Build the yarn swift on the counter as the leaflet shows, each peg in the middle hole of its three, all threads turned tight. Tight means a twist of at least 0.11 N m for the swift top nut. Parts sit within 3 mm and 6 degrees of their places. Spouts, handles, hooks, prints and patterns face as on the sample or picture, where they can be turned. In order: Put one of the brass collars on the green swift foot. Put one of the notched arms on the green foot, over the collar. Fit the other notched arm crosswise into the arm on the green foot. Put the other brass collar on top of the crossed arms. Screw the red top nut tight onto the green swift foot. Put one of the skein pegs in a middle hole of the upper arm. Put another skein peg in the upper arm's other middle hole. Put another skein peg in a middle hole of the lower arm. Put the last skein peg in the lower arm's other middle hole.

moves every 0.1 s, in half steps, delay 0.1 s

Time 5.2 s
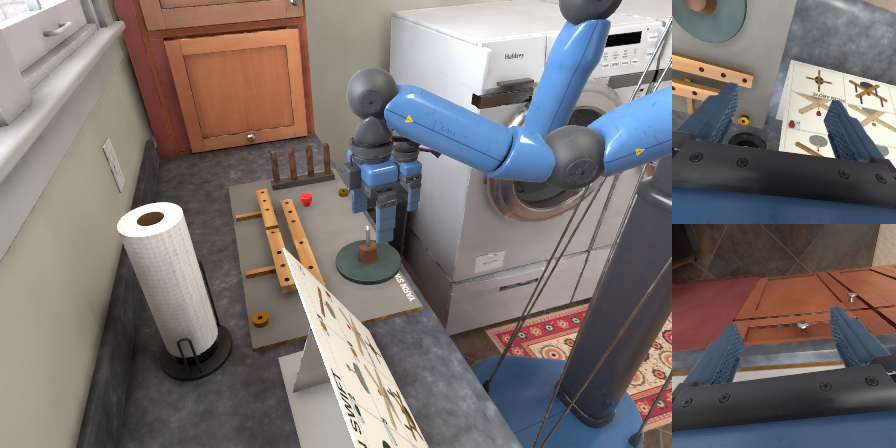C534 R541656505500600500536500407094e617619490 L511606404500600500536500407094e586572396

hold
R500496500 L500496500
R500488500e500490500 L500488500e500490500
R500484500e500484500 L500484500e500484500
Re502488499
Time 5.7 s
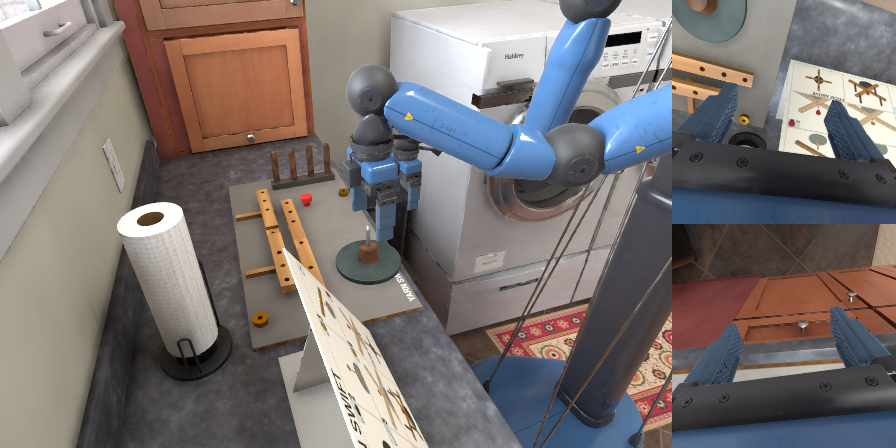C534 R541654505500600500536500407094e617618490 L511604404500600500536500407094e586571396

hold
hold
R500498500 L500498500
hold
L500498500500500500460
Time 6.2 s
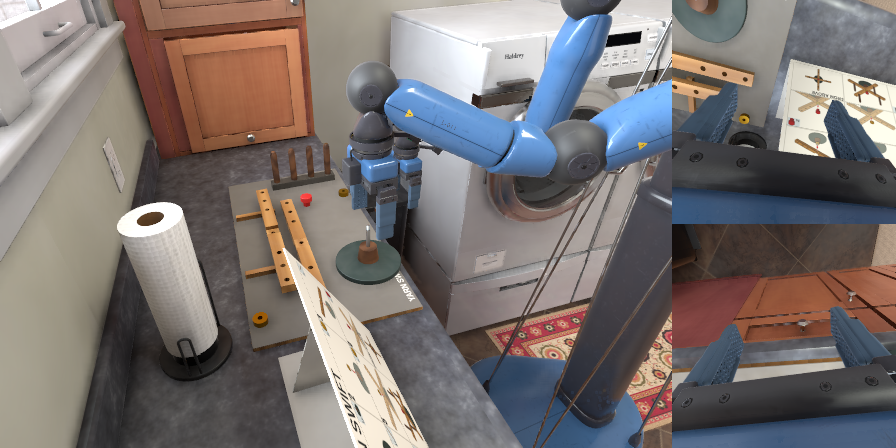C534 R541654505500600500536500407094e617617490 L511604404500600500536500407094e586570396

R510498493 L502500490497500504460
R521498484 L502504478496500509460
R540494472499502503500 L503512462493498517462
R557492458 L504518448490498524500
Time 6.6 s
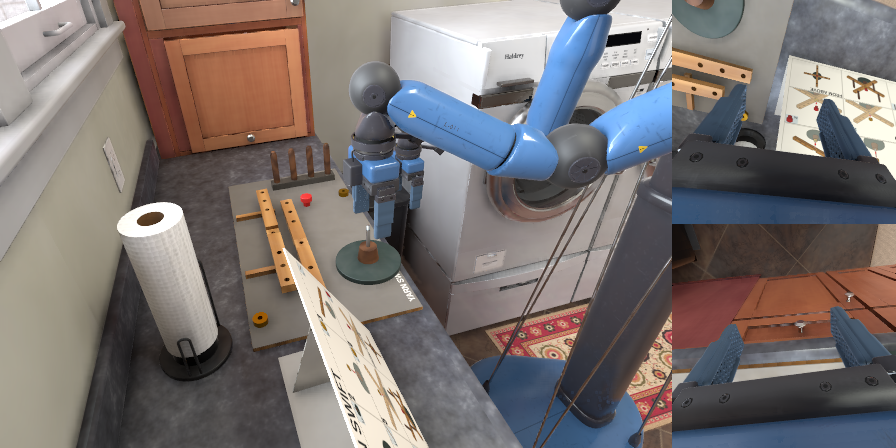C534 R543653504500600500536500407094e619617490 L511604402497600498536500407069e588572395

R569488447499502503500 L505524436487498527500
R574486443499502503500 L505526432486498530500
R576488442499504503500 L504524435486500530500
R576488444 L502522440487500527500
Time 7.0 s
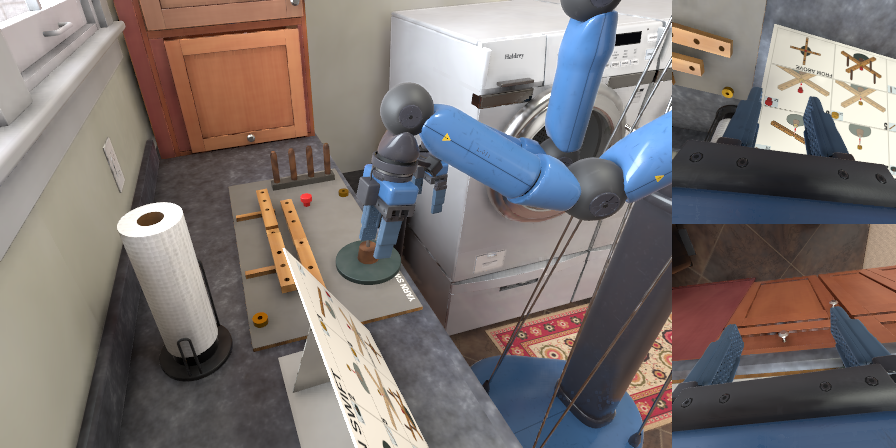C534 R557651493497600500534501406094e634617488 L511609389477597490537499407046e597586391

R572488448498502501500 L501516452491498521500
R565490452498502501500 L501508468492498515500
R550494462498502501500 L500502482
R533498473
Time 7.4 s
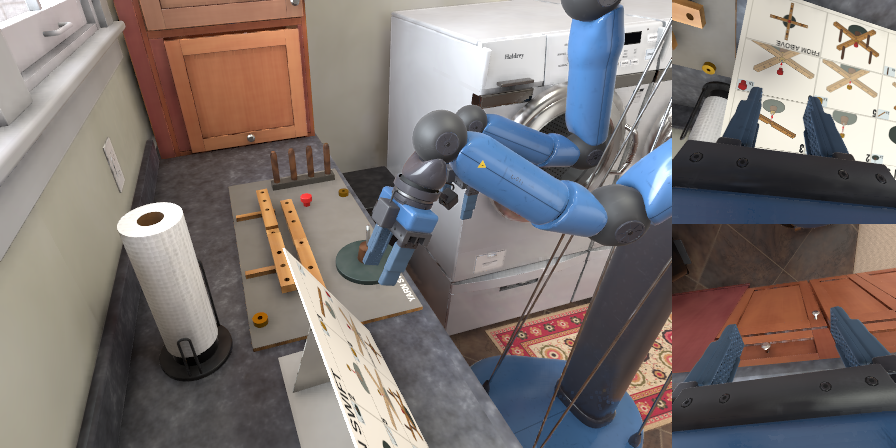C534 R573648481496600500532501405094e651614491 L512612378462591482538498408046e606595388

R518500486
hold
hold
hold
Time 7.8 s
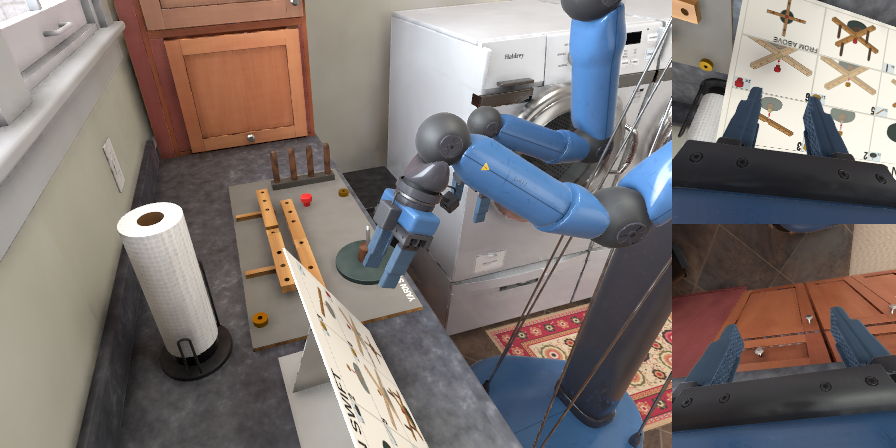C534 R578648478495600499532501405094e655613494 L512612378461590482538498408046e606595388

hold
B502495499
B506483498
B511469496
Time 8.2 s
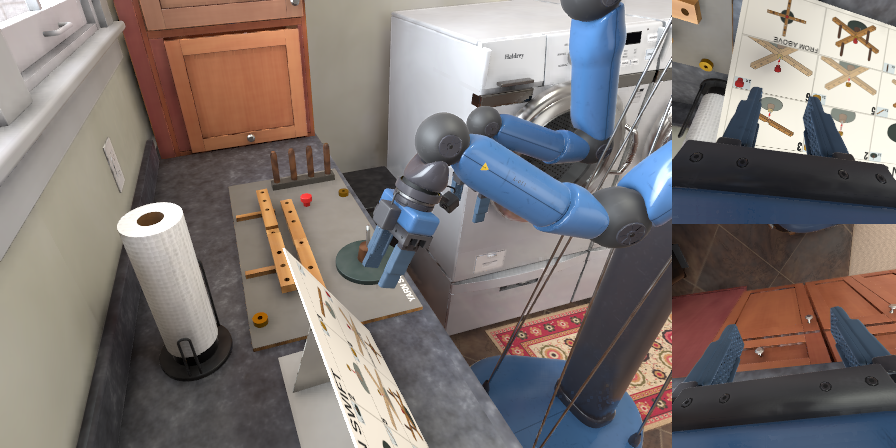C534 R577648478495600499531501405094e654613495 L512612378461590482538498408046e606595388

B516457495
B519449493
B520445493
B520445493
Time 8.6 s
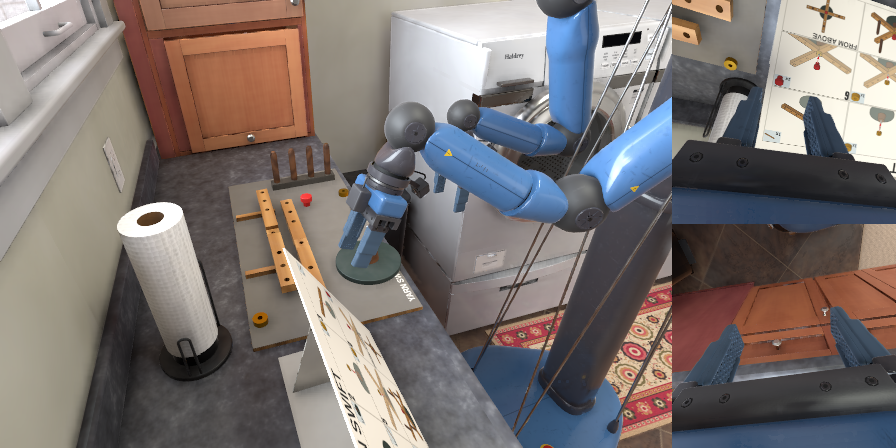C534 R566648493495600499530501405094e643613508 L499612394461590483537498407046e593595403

B518449494
B515457494
L507498492501500502500 B511469496
B507482497
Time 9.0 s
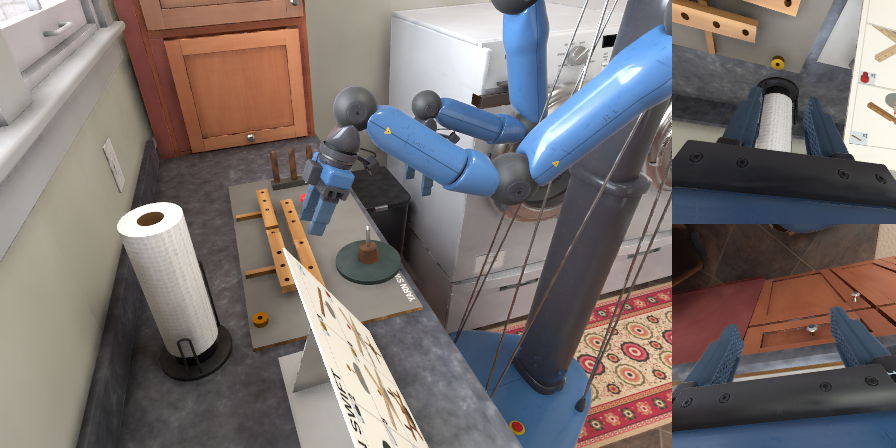C534 R552649512496600499528500404094e629613527 L483613415461590483535497406046e576595423

R505496493501500502500 B502494499
B500499500
hold
B501498500
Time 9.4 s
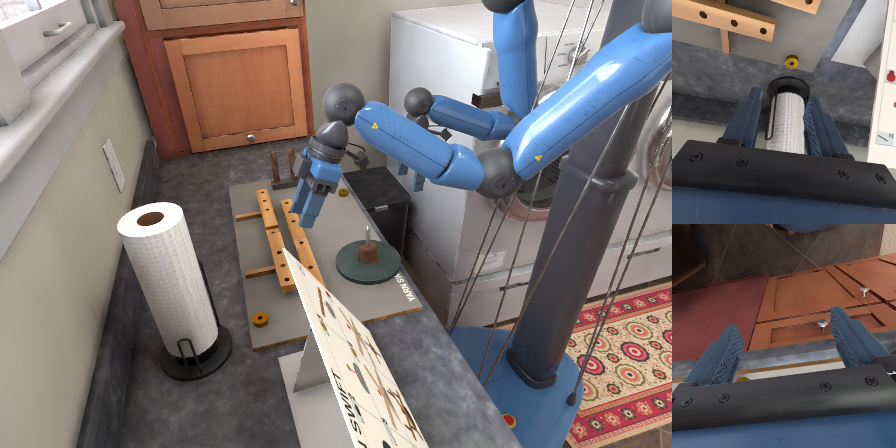C534 R548648518495600499528500404094e626613531 L478613421460590483535498406046e573595427

B502496499
B502494499
B502494499
B502494499
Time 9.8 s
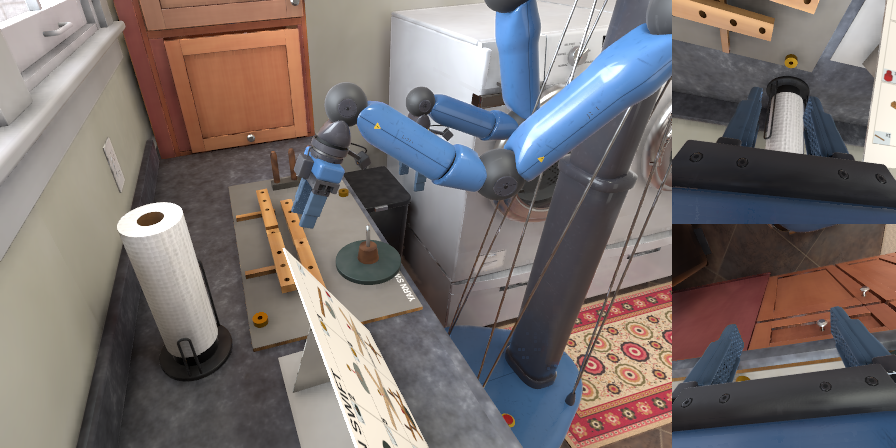C534 R548648519495600499528501404094e626613532 L478613422460590484534498406046e572595428

B503494499
B503493500
B503493500
B502492499
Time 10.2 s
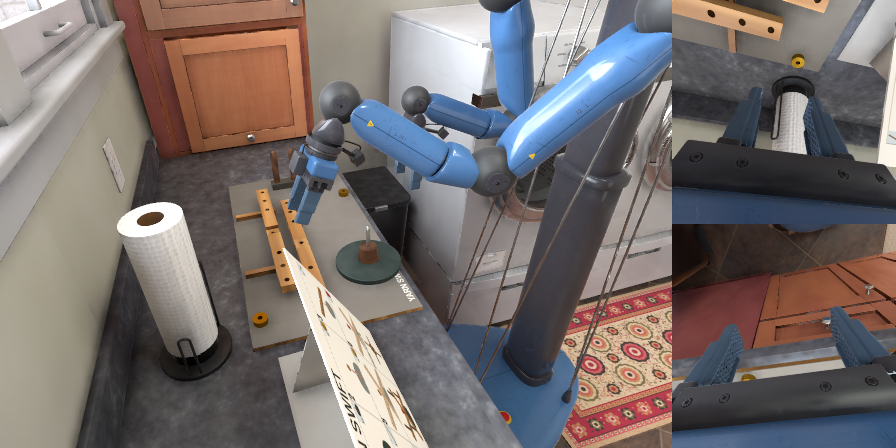C534 R546648521495600499527501404094e624613535 L476613424460590484534498406046e570595431

B503492498
B503491498
B504490499
B504490499
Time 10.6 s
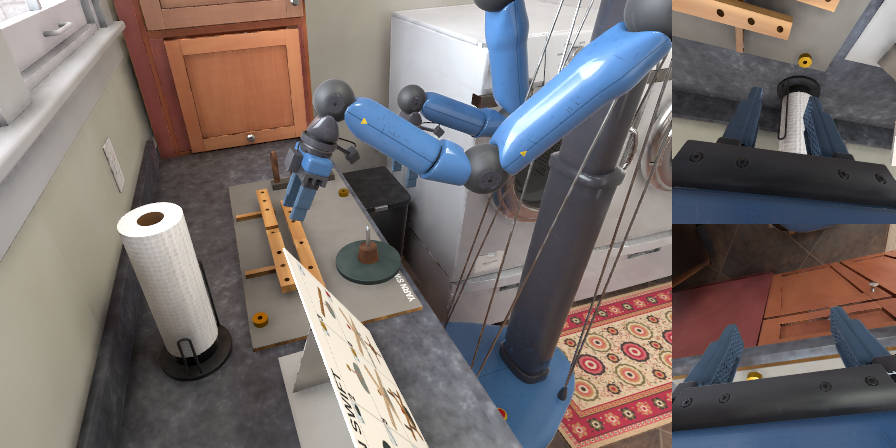C534 R543648525495600499527501404094e622613538 L473613429460590484534498406046e568595434

B504490499
B503490499
B503490499
B504490498
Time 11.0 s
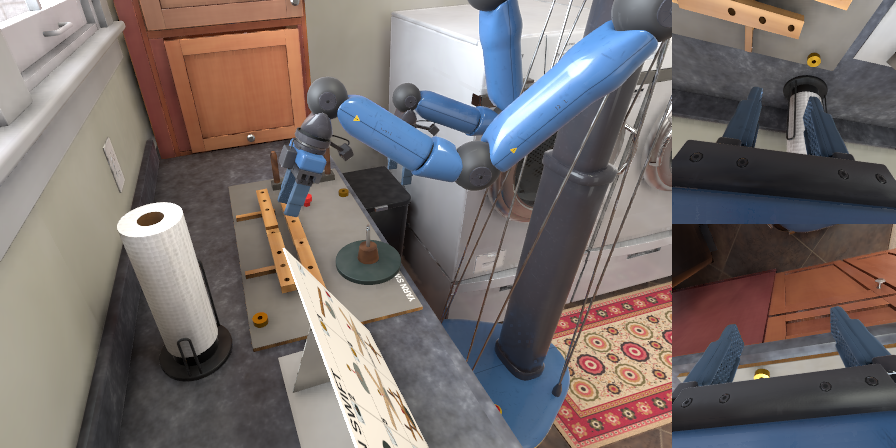C534 R540648529495600499527501404094e619613542 L470613432460590484533498406046e565595438

L503498501 B504490498
B503491499
B503491499
B504491499
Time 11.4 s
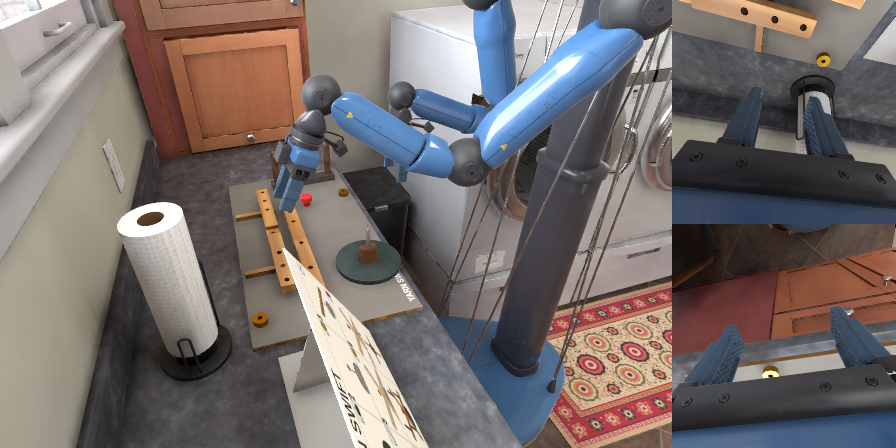C534 R538648533495600499526501403094e616613545 L467613437460590484533498406046e562595442

B504491499
B503492499
B502492499
B502493499
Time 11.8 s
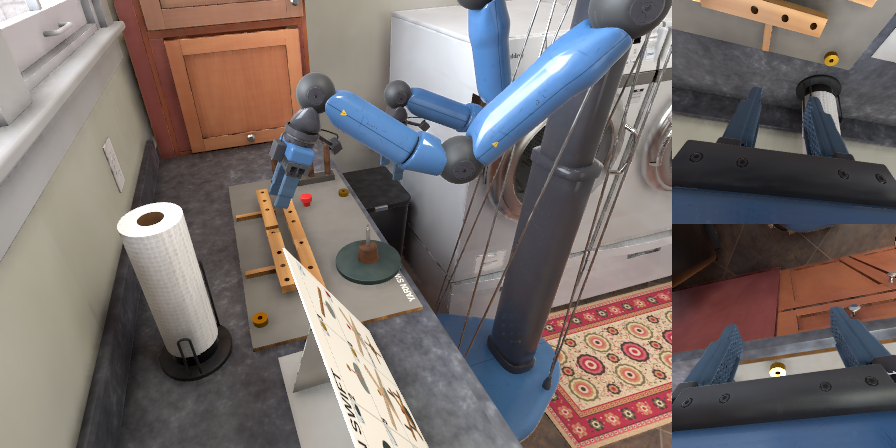C534 R535648536495600499526501403094e614613548 L464613441460590484533498406046e559595445

B502493499
B502494499
B502495500
B502496500
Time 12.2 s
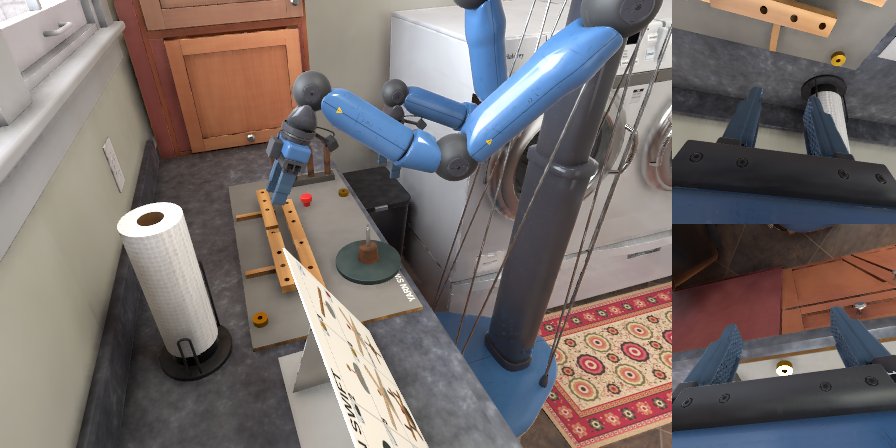C534 R534648539495600499526501403094e612613551 L462613444460590484532498405046e557595448

B502497499
B501497499
hold
hold
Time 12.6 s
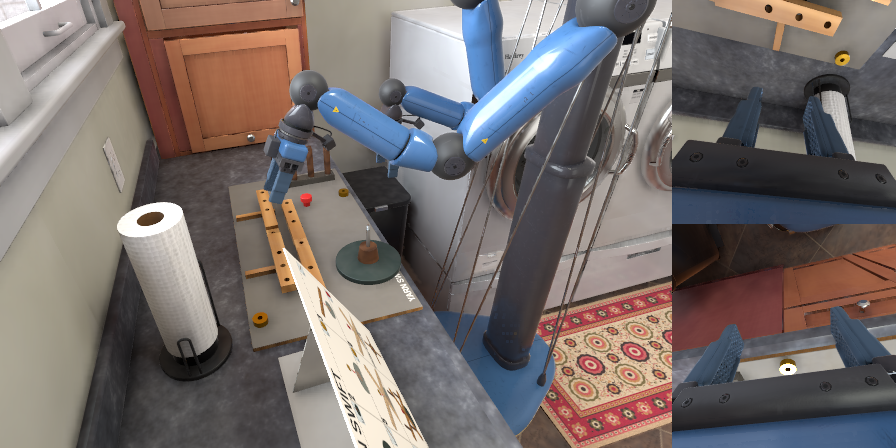C534 R533648541495600499525501403094e611613552 L461613445460590484532498405046e556595449

hold
hold
hold
hold
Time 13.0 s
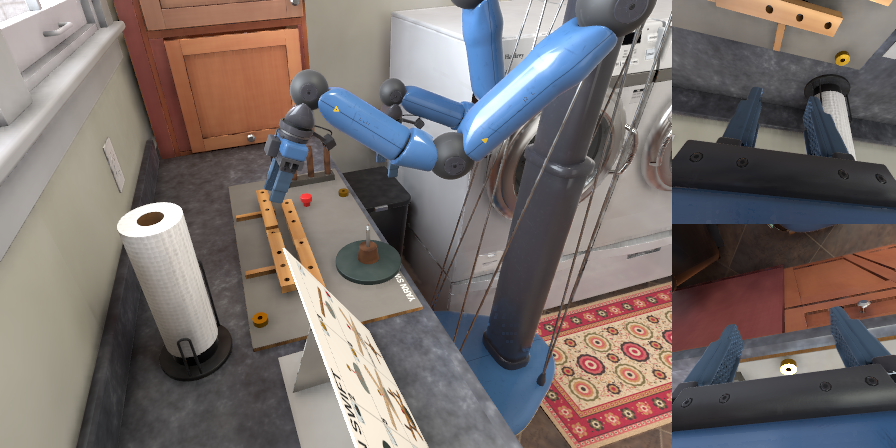C534 R533648541495600499525501403094e611613553 L461612445460590484532498405046e556595450

hold
hold
hold
hold
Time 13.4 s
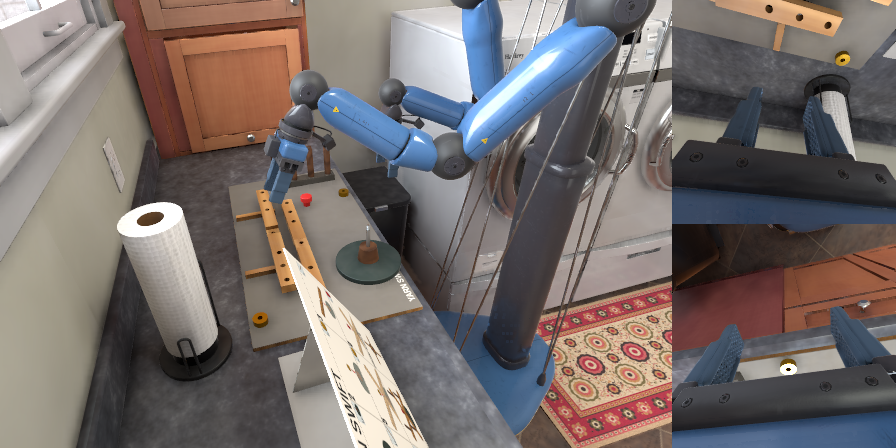C534 R533648541495600499525501403094e611613553 L461613445460590484532498405046e556595449

hold
hold
hold
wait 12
L498506488
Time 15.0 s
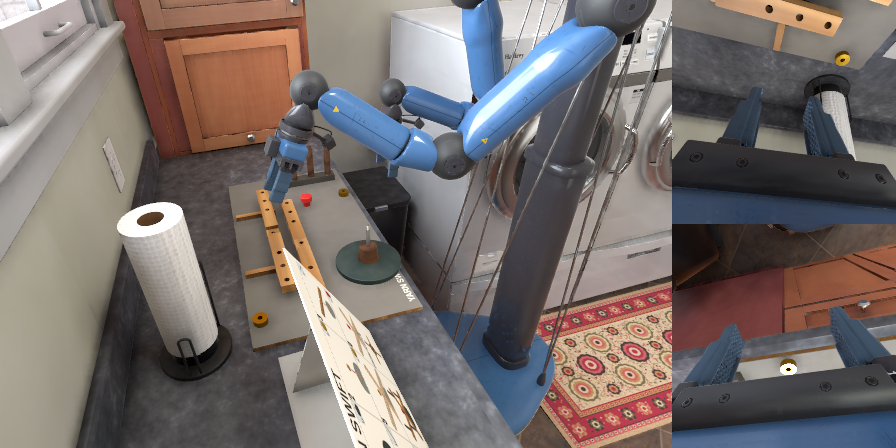C534 R533648541495600499525501403094e611613553 L461613445460590484532498405046e556595450

L494516472
L490534456501498502500
L488550443
L486564435
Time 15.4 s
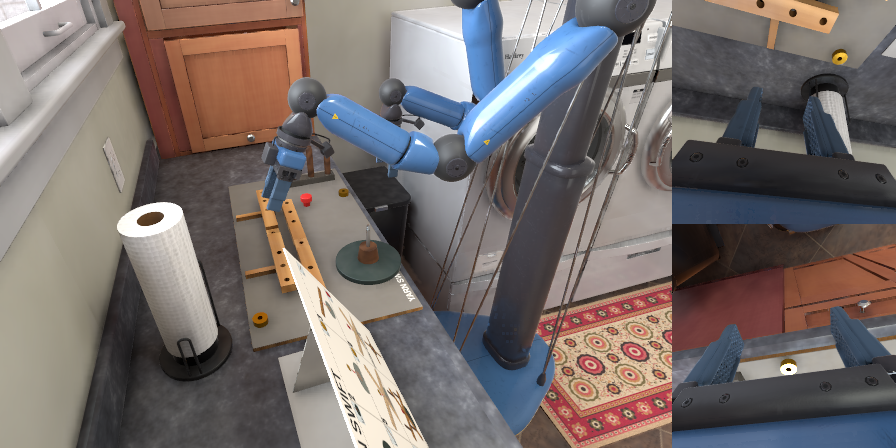C534 R533648541495600499525501403094e611613553 L460615441460590484532498405046e556596447

L485570433499500503500
L486574435500498504500
L486574435
L486574435499498503500
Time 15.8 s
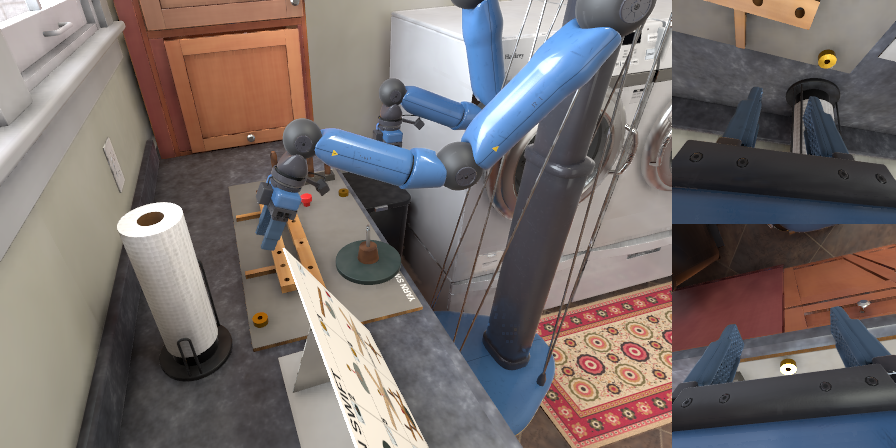C534 R533648541495600499525501403094e611613553 L456632426458590484534499406046e558597441

L486572435499498503500
L487568437499498503500
L487560441
L491544457499500503500
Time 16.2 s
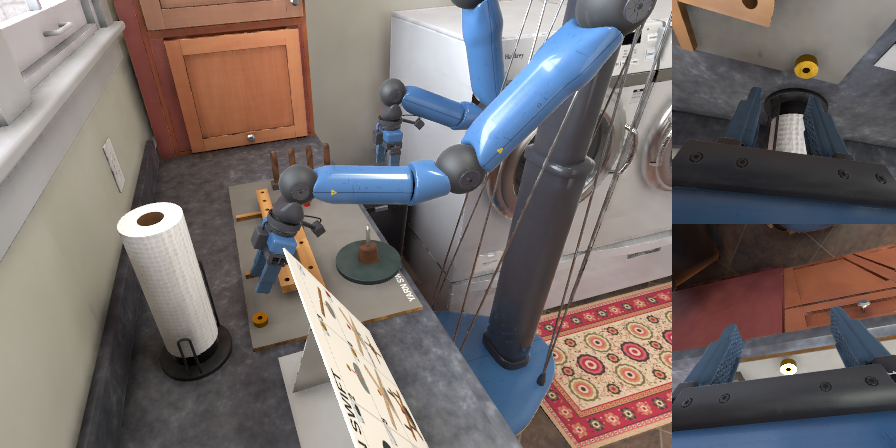C534 R533648541495600499525501403094e611613553 L453648411457589483535499406046e557595435

L493528474
L499514489
L499502498
hold
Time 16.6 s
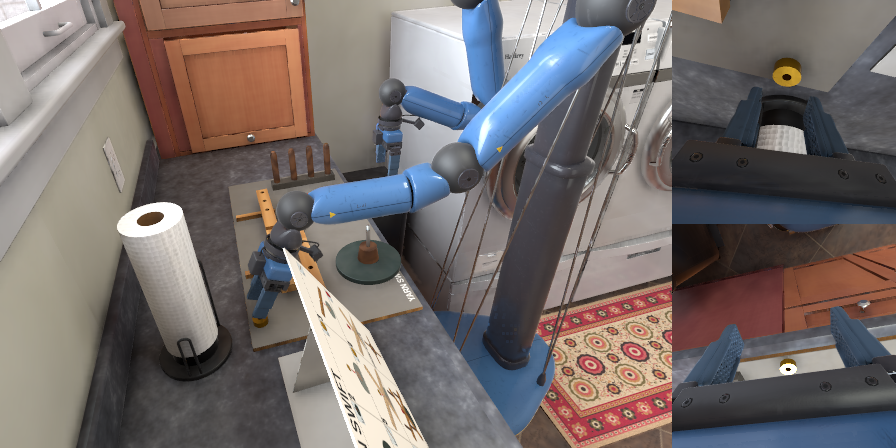C534 R533648541495600499525501403094e611613553 L452655405456588483535500406046e555593432

hold
L497510499
L497520499501498502500
L497528499
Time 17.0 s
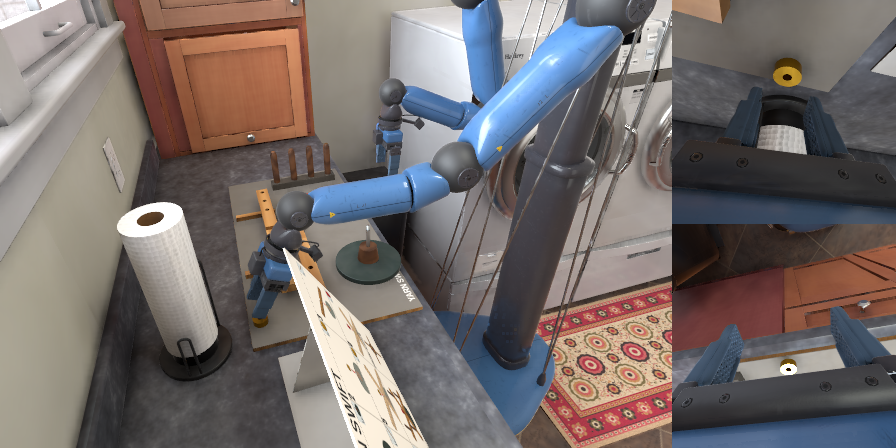C534 R533648541495600499525501403094e611613553 L451656405456588483535500406046e554593432

L500532500
L500530500
L503524501
L500512500
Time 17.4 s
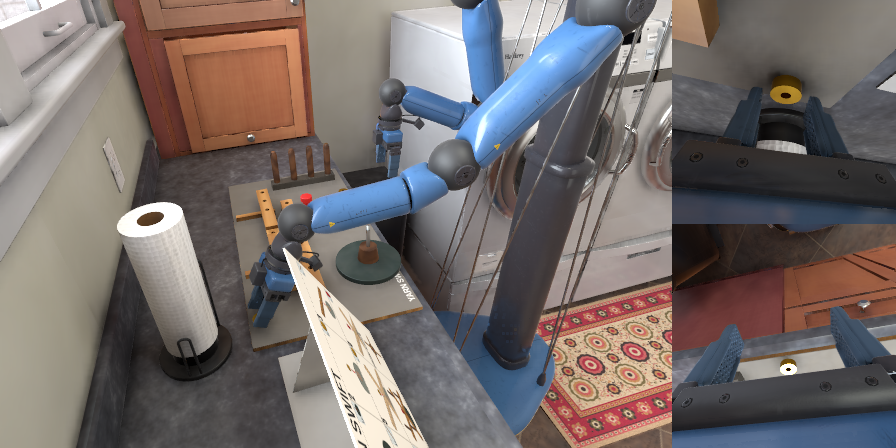C534 R533648541495600499525501403094e611613553 L451663405456588483536500407046e552591431

hold
L500498500
hold
L501500502500500500460
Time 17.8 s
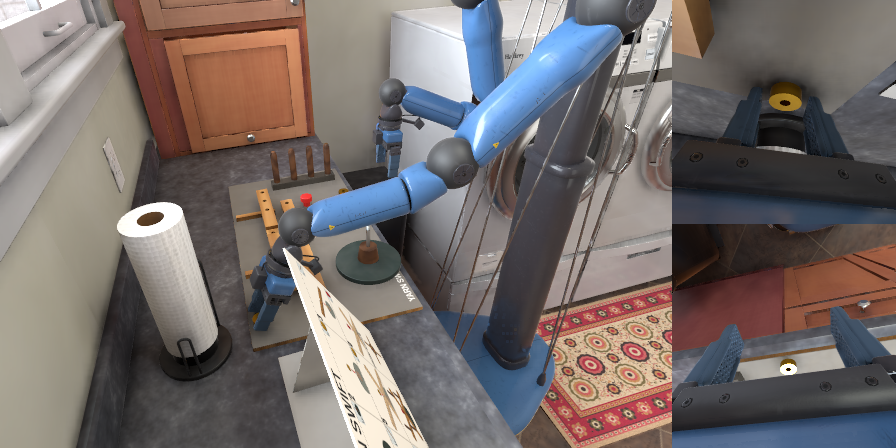C534 R533648541495600499525501403094e611613553 L451664405456588483536500407046e552590431

L500500500500500500460
L500500500500500500460
L500498500500500500460
L500498500500500500469
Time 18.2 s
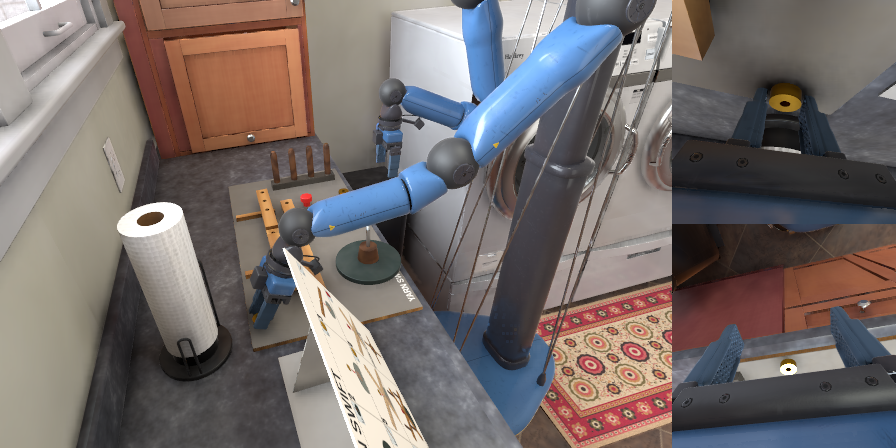C534 R533648541495600499525501403094e611613553 L451664405456588483536500407031e552590431

hold
hold
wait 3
L504484503
L510468506
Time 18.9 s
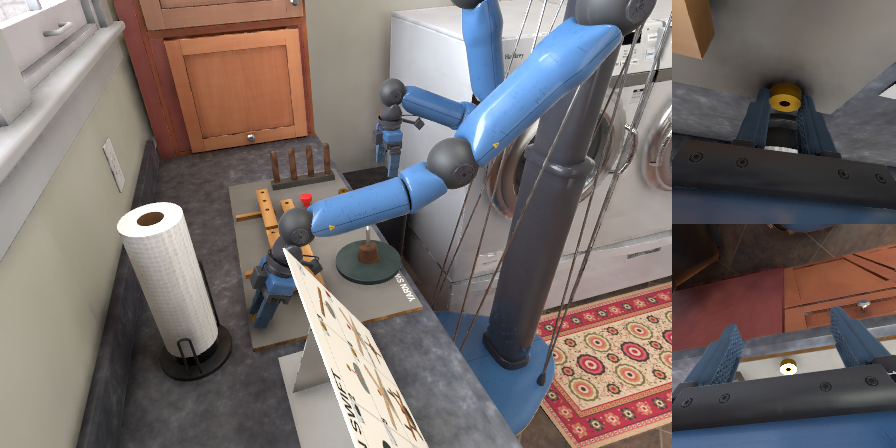C534 R533648541495600499525501403094e611613553 L451664405456588483536500407031e552590431

L527458522
L550454539
L567454550
L575456555
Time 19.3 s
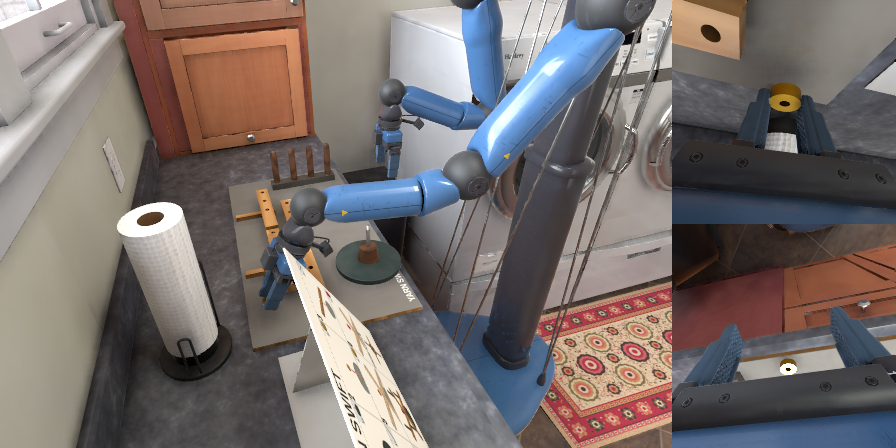C534 R533648541495600499525501403094e611613553 L459655411456588483536500407031e561599435

L577458559
L577460559
L577462559
L577462559
